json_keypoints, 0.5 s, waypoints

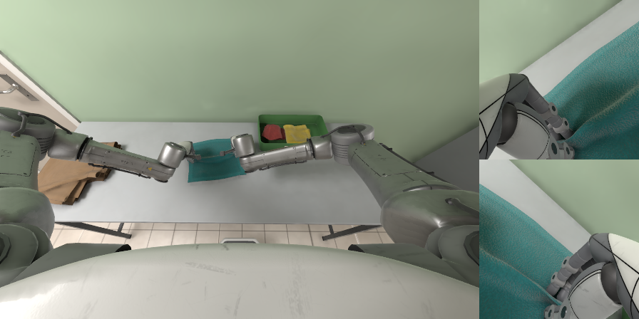R 599 19 818, 1 0 -100, 98 18 2, 11, tips 16 33 135, 25 60 135, 7 60 135, -11 59 131. L 564 240 819, 2 0 -100, -99 -11 -2, 7, tips 16 -35 136, 26 -55 136, 6 -60 136, -12 -58 132. Base. Head 0 57. Camera 124 1 1496, 54 0 -84, 0 -100 0
{"right": {"points": [597.5, 19.0, 938.3, 584.1, 16.7, 818.1, 614.5, 22.2, 818.6], "thumb": [15.6, 33.0, 134.6], "index": [25.1, 60.1, 135.4], "middle": [6.8, 60.1, 135.4], "ring": [-11.1, 58.7, 131.4]}, "left": {"points": [561.5, 239.4, 939.0, 550.8, 238.3, 818.7, 577.3, 241.2, 819.3], "thumb": [15.8, -34.6, 135.7], "index": [25.8, -54.5, 135.9], "middle": [6.5, -60.3, 136.1], "ring": [-11.5, -57.7, 131.7]}, "base": [0.0, 0.0, 0.000], "head": [0.001, 0.999]}

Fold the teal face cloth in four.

{"right": {"points": [596.5, 18.2, 933.7, 588.8, 16.9, 813.5, 608.4, 20.6, 813.9], "thumb": [16.8, 40.6, 133.3], "index": [24.3, 53.1, 134.9], "middle": [6.0, 54.4, 134.8], "ring": [-11.1, 52.1, 131.4]}, "left": {"points": [559.6, 239.5, 935.5, 553.4, 238.9, 815.3, 573.2, 241.0, 815.9], "thumb": [18.7, -60.9, 126.3], "index": [22.2, -42.2, 130.4], "middle": [5.7, -52.1, 132.1], "ring": [-11.5, -51.7, 131.7]}, "base": [0.0, -0.1, 0.000], "head": [0.002, 0.998]}
